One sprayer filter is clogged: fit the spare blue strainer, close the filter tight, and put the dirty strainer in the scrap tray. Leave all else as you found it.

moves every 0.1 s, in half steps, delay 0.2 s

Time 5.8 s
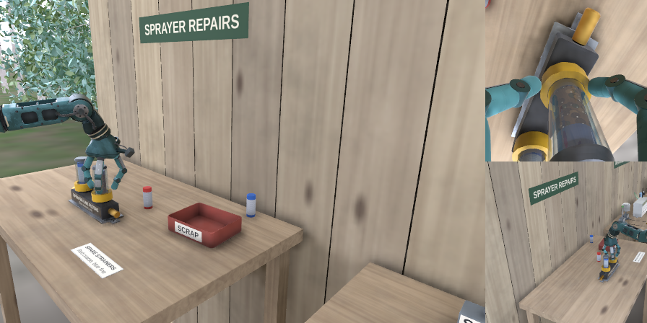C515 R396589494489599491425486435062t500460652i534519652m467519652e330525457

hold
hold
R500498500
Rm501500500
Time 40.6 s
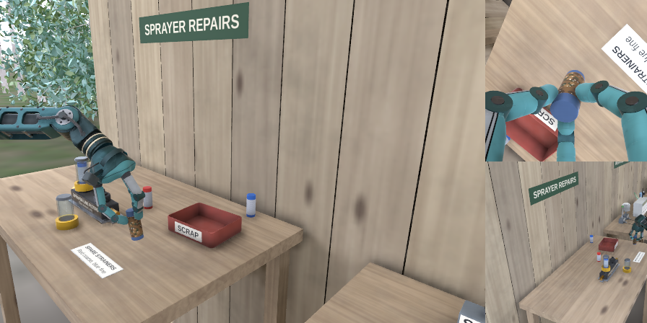C515 R440578428534594498422530555023t500481652i517510652m483510652e340522438

B534500499
B545500499
B554500498
B559500498
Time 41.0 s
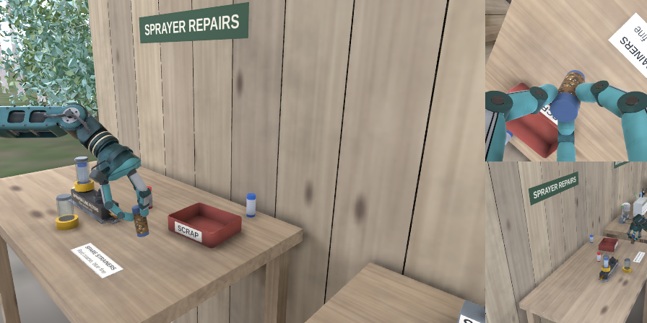C515 R445578436535594499422530555023t500481652i517510652m483510652e348522449

B560500498
B557500498
B551500498
B542500498
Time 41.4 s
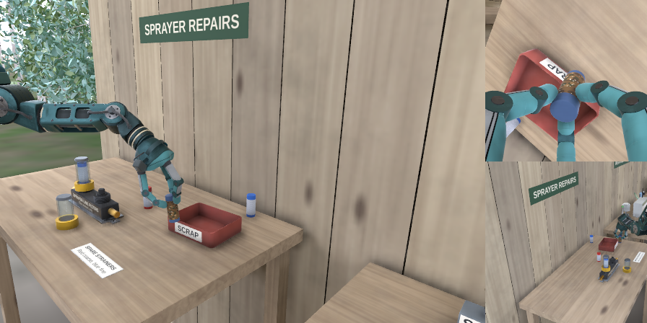C515 R460578458534594498422530555023t500481652i517510652m483510652e362522470

B530500499
B516500500
hold
hold
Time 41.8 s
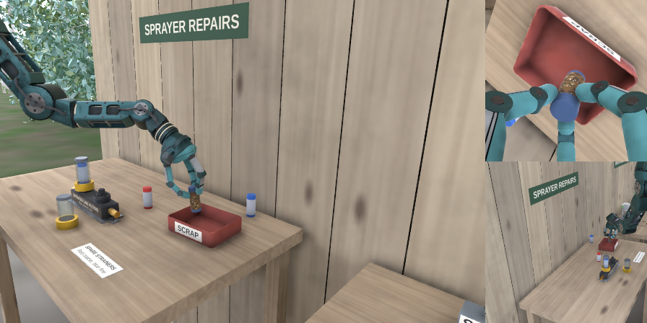C515 R470579471534594497422530555023t500481652i517510652m483510652e370522482

hold
hold
hold
hold
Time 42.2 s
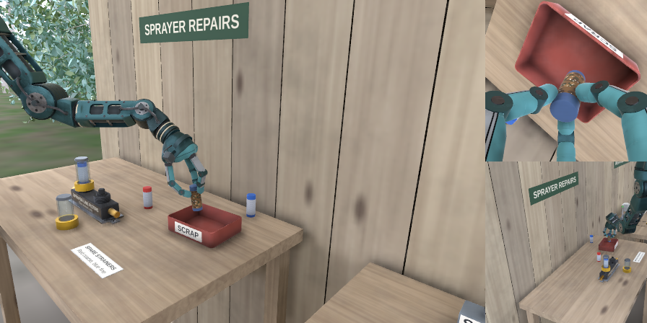C515 R469578470535594498422530556023t500481652i517510652m483510652e370522481

hold
hold
hold
R502522500
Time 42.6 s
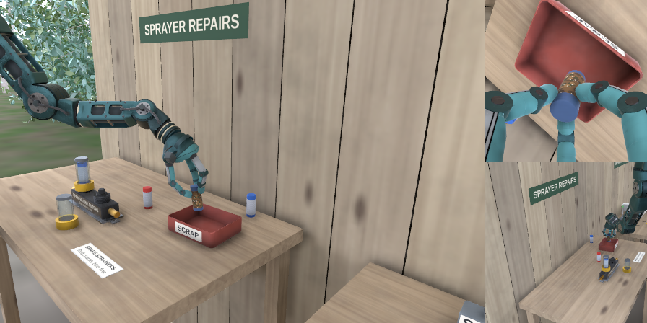C515 R469578471534594498422530555023t500481652i517510652m483510652e370522481

R505548503
R503556506
R501550504
R500538500
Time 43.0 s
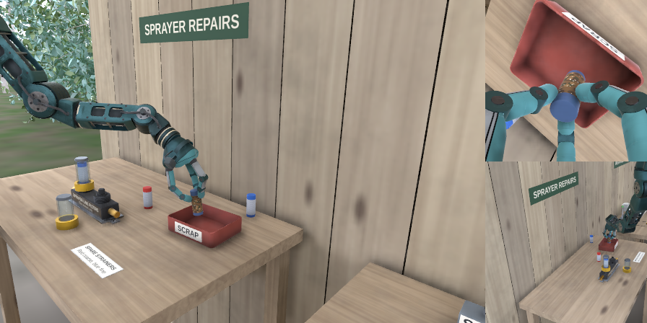C515 R470585471534594498422530555023t500481652i517510652m483510652e372520482

R498528498
R498514498
hold
hold
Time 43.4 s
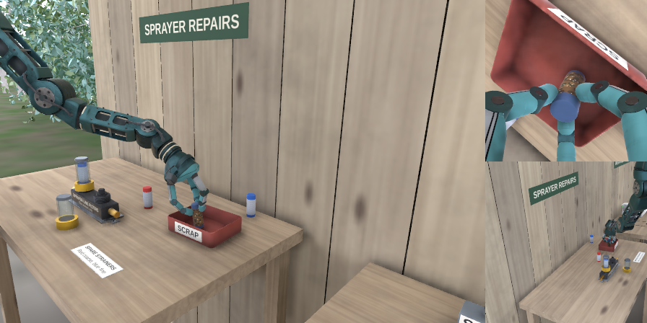C515 R470593471534594498422530555023t500481652i517510652m483510652e375518482

Rt500505498i492495497m507496497
R500500500t500502499i497498499m503498499
Rt500499500i501500500m499500500
Ri501501500
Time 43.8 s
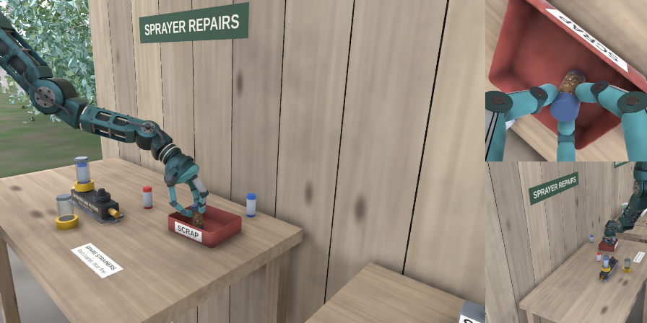C515 R470593471534594498422530555023t500481652i518510652m482510652e375518482

Rt500498500i502501500m499501500
R500496500t500497500m498501500
R500470500t500494500i505503500m495503500
R500440502t500489500i509505499m490506500
